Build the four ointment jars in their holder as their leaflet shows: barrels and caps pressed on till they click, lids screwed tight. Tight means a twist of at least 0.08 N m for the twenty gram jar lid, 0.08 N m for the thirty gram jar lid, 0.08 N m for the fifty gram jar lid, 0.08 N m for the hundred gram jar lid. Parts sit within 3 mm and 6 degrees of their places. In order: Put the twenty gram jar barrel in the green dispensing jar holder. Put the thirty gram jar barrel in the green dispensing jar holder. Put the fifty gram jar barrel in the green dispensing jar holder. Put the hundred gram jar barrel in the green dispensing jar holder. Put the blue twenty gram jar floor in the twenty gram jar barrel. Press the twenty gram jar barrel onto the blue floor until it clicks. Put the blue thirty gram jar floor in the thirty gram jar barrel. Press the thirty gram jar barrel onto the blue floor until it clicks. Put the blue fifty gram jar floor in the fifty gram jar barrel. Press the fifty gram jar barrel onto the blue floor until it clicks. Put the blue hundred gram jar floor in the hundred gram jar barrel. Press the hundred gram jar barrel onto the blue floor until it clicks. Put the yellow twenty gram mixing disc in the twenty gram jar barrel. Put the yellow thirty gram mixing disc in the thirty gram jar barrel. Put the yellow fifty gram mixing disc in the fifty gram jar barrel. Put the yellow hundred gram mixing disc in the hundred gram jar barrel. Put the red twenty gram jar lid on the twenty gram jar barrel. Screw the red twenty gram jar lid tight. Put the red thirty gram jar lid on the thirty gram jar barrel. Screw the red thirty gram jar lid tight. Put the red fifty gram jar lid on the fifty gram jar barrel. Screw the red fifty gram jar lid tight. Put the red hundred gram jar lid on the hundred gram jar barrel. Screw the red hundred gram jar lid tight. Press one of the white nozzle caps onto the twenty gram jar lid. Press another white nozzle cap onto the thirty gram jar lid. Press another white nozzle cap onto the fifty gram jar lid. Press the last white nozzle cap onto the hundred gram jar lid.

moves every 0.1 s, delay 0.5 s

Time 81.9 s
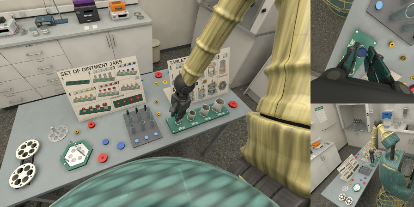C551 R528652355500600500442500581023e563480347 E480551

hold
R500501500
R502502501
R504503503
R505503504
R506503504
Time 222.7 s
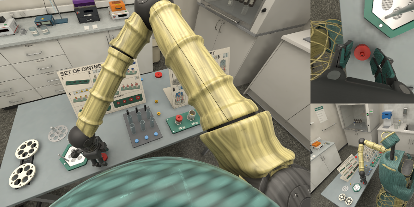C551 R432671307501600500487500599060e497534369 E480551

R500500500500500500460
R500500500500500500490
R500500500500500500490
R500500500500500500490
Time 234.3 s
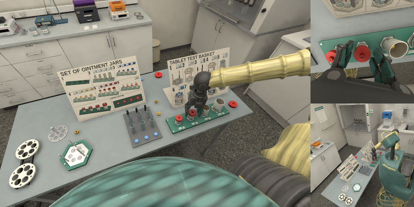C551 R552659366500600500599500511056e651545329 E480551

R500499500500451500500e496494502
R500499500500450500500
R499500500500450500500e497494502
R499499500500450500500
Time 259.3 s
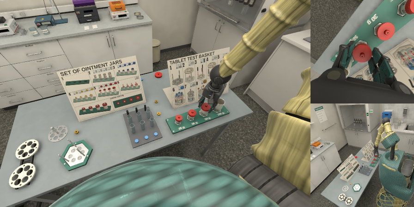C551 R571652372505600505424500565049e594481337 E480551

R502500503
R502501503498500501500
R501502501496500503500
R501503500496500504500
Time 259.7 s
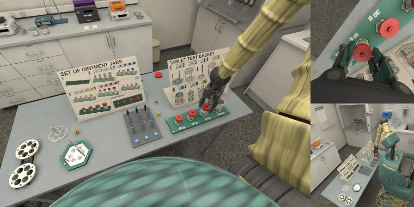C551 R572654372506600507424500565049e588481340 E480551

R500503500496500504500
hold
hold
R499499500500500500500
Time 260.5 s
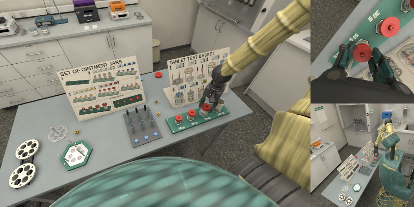C551 R573655373500600500424500565049e608489336 E480551

R499503500500522500500
R500503500500543500500
R499503500500552500500
R499503500500553500500
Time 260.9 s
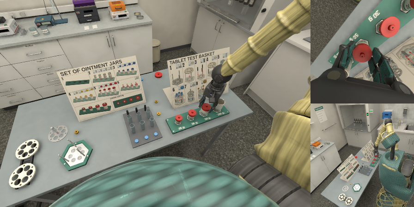C551 R573655373500600500424500565049e608489336 E480551

R500503500500554500500
R500503501500554500500
R500503501500554499500
R500503501500554499500
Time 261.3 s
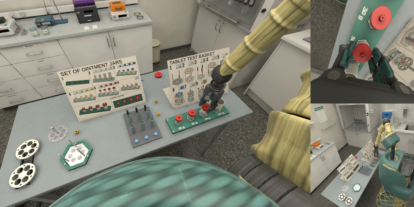C551 R573656373500600500477500597049e597485340 E480551

R500503501500554499500
R501503501500554499500
R501503501500554499500
R501503501500553499500
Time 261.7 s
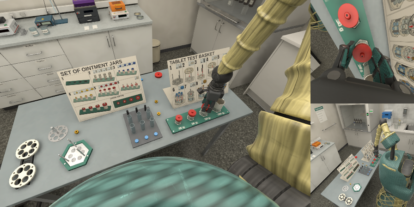C551 R573656373500600500555500583049e583482344 E480551

R501503501500553499500
R501503501500554499500
R501503501500554499500
R502503501500554499500
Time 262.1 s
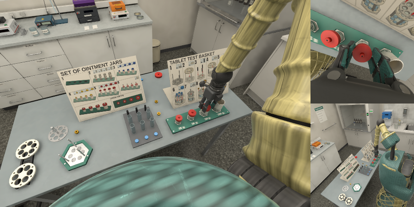C551 R573656373499600500599501517049e574481346 E480551

R502503501500554499500
R502503501500554499500
R502503500500554499500
R502503500500554499500
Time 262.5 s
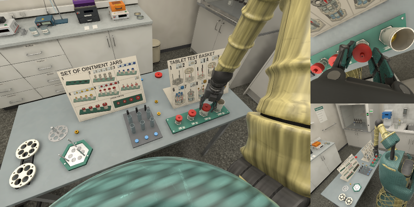C551 R573656373500600500586500448049e567481347 E480551

R502503500500554499500
R502503500500554499500
R501503500500554499500
R501503500500553499500
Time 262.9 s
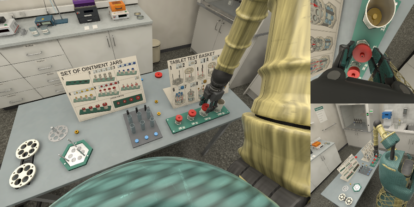C551 R573656373499600500511500401049e560481349 E480551

R501503500500553499500e465509507
R501503500500554499500e461512508
R501503500500554499500e459514508
R501503500500554499500e458516507
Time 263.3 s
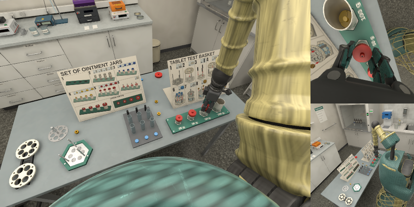C551 R573656373499600500435500424049e550483351 E480551

R501502500500554499500
R501502500500554499500
R500502501500554499500
R500502501500550499500
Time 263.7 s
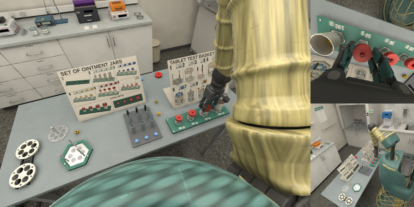C551 R573656373499600500400499495049e534487353 E480551

R500502501500531499500
hold
hold
hold
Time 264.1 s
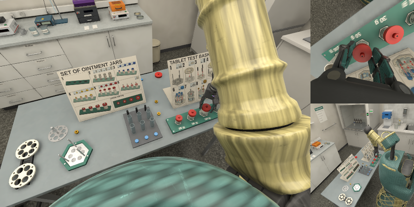C551 R573656373499600500428499569049e517494355 E480551

R501502501501501499514
hold
hold
R500501500500500500500
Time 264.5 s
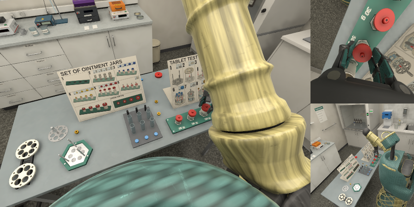C551 R572656373499600500441500581049e513496356 E480551

R499499499500488500500
R499499499500466500500e514492499
R500500499500452500500
R501500500500448500500
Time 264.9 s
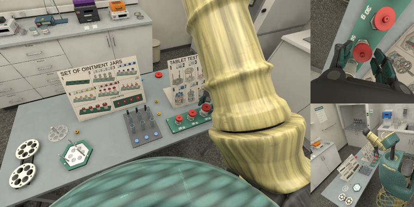C551 R573657373500600500442500581063e513496355 E480551

R500499500500448500500
R500499500500448500500
R499500499500448500500
R499500500500448500500
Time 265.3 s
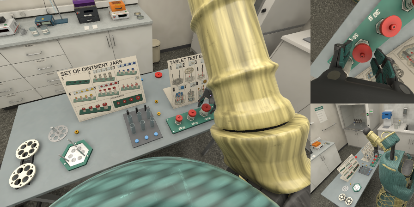C551 R573657373500600500413500549063e520493355 E480551

R500499500499448500500
R500499500499448500500
R499499500500448500500
R499500500500448501500
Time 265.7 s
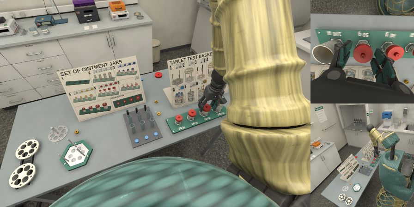C551 R573657373500600500408500462063e537486353 E480551

R501500499500448501500
R500500500500448500500
R499500500500449500500
R499499500500449500500
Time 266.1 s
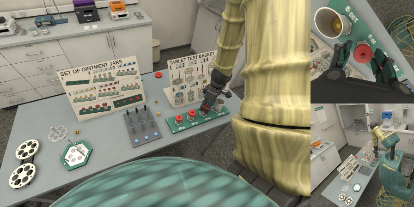C551 R573657373500600500464500407063e550483351 E480551

R499499500500448500500
R500500499500448500500
R499500499500449500500
R499499500500449500500
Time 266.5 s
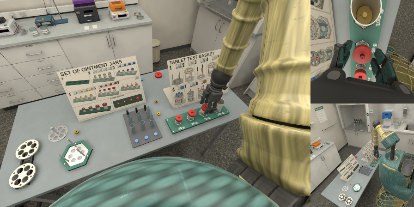C551 R573657374500600500533500406063e560482349 E480551

R499499500500448500500
R500500500500448500500
R500500499500449500500
R499499499500449500500
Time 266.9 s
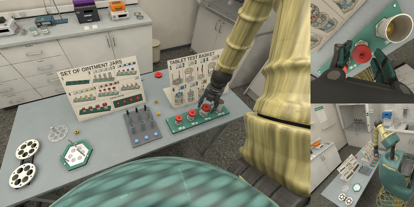C551 R573657373500600500591500458063e567482348 E480551

R499499500500448500500
R499500500500448500500
R500500499500448500500
R500499499500448500500
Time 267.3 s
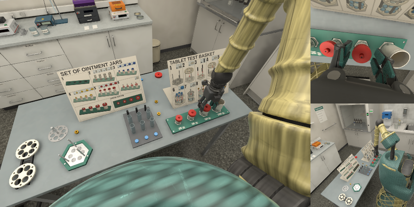C551 R573657374500600500593500536063e573482346 E480551

R500499500500449500500
R500500500500449500500
R499500500500448500500
R499500499500448500500e542512488
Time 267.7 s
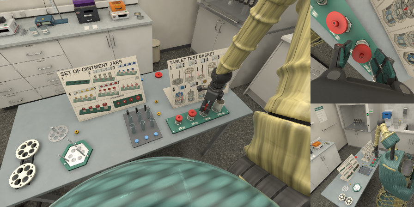C551 R573657373500600500528500596063e581482344 E480551

R500500499500449501500
R500500500500449501500
R500499500500448500500
R499499500500448500500
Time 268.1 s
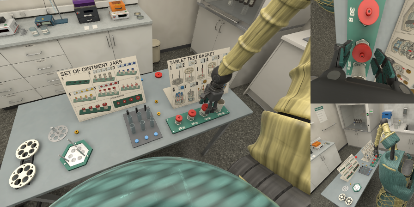C551 R573657373500600500451500587063e595485341 E480551

R498499500500448500500
R500500499500448500500e526515492
R500500499500460500500
R499500500500481501500
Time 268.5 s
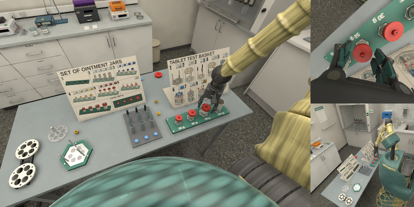C551 R573656373500600500403500525063e613492335 E480551

hold
hold
R500499499501501500460
R500500500500501500460
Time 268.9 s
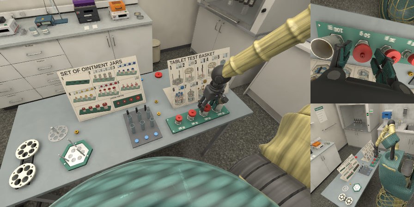C551 R573656373500600500407500464063e624498332 E480551

R500500500500500500460
R499500500500500500460
R500500500500500499490
R500500500500500500490
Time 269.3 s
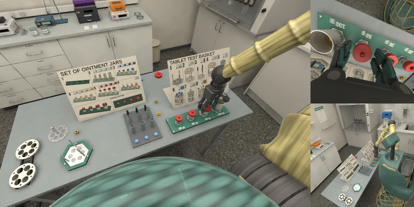C551 R573656373500600500408500460060e625499331 E480551

R500500500500500500490
hold
hold
hold
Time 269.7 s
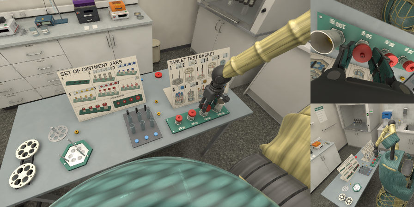C551 R573656373500600500408500460048e624499331 E480551

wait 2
R500500500500504500500
R500500500500522500500e491495503
R500501500500542499500e481489507
R499501500500551499500
R499502500500553499500e469484512
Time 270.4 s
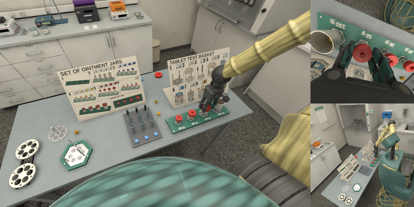C551 R573656373500600500408500460048e625499331 E480551

R500502500500553500500
R500502500500553500500
R500502500500553499500e458485515
R500502500500553499500
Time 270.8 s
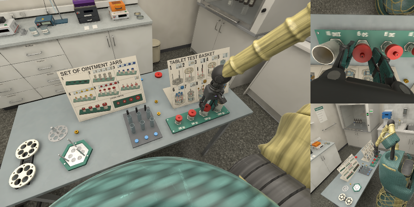C551 R573656374500600500401500512048e618494334 E480551

R500502500500553499500
R500502500501553499500
R500502500501553499500
R500502501500553499500
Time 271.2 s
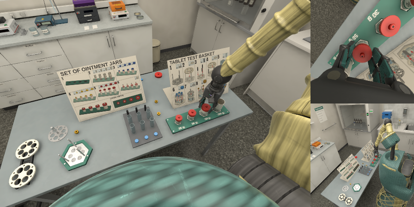C551 R573657373500600499449500586048e603488339 E480551

R500502501500553500500
R500502501500553499500
R500502501500553499500
R500502501500553499500
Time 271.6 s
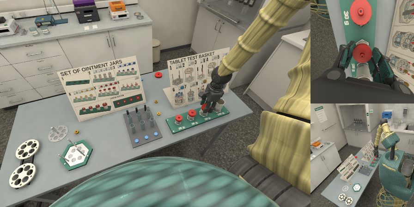C551 R573657373500600500517500599048e586483344 E480551

R501502501500553499500
R501502501500553499500
R501502501500553499500
R501502501500553499500
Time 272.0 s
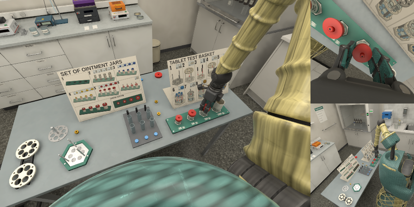C551 R573657373499600500583501555048e577482346 E480551

R502502501500553499500
R502502501500553499500
R502502501500553499500
R502502500500553499500
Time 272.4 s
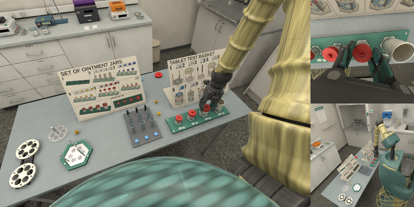C551 R573657373499600500595501468048e570482348 E480551

R501502500500553498500
R501502500500553498500
R501502500500553499500
R502502500500553499500
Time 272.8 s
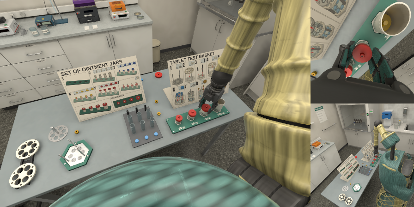C551 R573657373499600500551500414048e564482349 E480551

R501502500500552499500
R501502500500552499500e472506505
R501502500500553499500
R501502500500550499500
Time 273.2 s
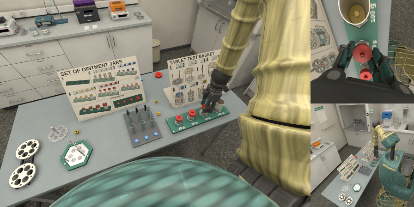C551 R573657373499600500473500404048e556483351 E480551

R500501500500532499500
R501501500500514499500
R501501500
hold
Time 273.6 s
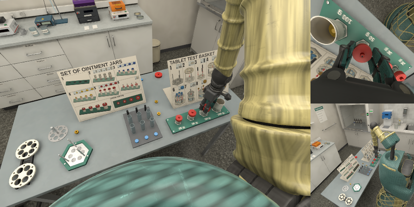C551 R573657373499600500409499459049e543485353 E480551

R501501500500502500518
hold
R500500500
hold
